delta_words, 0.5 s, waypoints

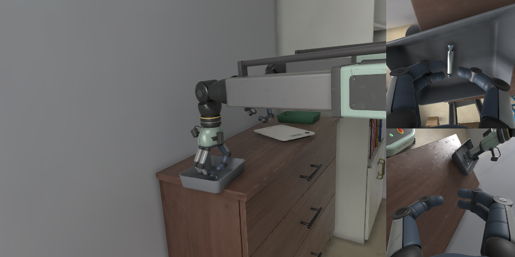R 214 222 1064, -48 64 -60, -74 -66 -12, 23, tips 0 -21 129, 12 19 130, -12 19 130. L 33 328 813, -1 100 2, 78 0 63, 21, tips 0 20 129, 12 -18 131, -12 -17 131. Camera 348, -2 22 97, 100 9 0

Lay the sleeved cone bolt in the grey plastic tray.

R right 0 open 1t500500501i500500500m500500500 L left 4 up 72 near 9 tipaway 11 tipright 4t500499500i500499500m500500500
